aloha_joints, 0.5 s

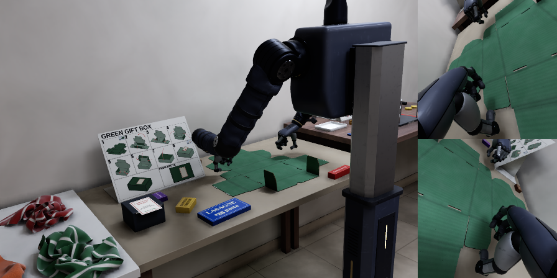R joints 49 35 -71 44 120 -57 -96, 572 -253 40, 2 10 -99, 21 97 10, 28, tips 16 17 107, 17 77 107, 6 44 74, -10 40 66, -21 39 60. L joints 27 16 -23 63 64 -65 -71, 554 126 39, 3 -10 -99, -30 95 -10, 28, tips 16 -17 107, 16 -77 107, 6 -44 74, -10 -40 66, -21 -39 60. Torso joints 829. Base. Camera -809 959 658, 84 -47 -28, -50 -86 -7
[0.466, 0.277, -0.405, 1.104, 1.121, -1.142, -1.240, 0.30, 0.016, -0.017, 0.107, 0.016, -0.077, 0.107, 0.006, -0.044, 0.074, -0.010, -0.040, 0.066, -0.021, -0.039, 0.060, 0.858, 0.611, -1.238, 0.773, 2.098, -0.988, -1.671, 0.30, 0.016, 0.017, 0.107, 0.017, 0.077, 0.107, 0.006, 0.044, 0.074, -0.010, 0.040, 0.066, -0.021, 0.039, 0.060, 0.829, 0.000, 0.000, 0.000]

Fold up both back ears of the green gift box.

[0.482, 0.223, -0.409, 0.944, 1.136, -1.068, -1.357, 0.30, 0.016, -0.016, 0.106, 0.016, -0.077, 0.107, 0.006, -0.044, 0.075, -0.010, -0.040, 0.066, -0.021, -0.039, 0.060, 0.837, 0.469, -1.189, 0.502, 2.115, -1.034, -1.835, 0.29, 0.016, 0.017, 0.106, 0.017, 0.077, 0.107, 0.006, 0.044, 0.075, -0.010, 0.040, 0.066, -0.021, 0.039, 0.060, 0.829, 0.000, 0.000, 0.000]
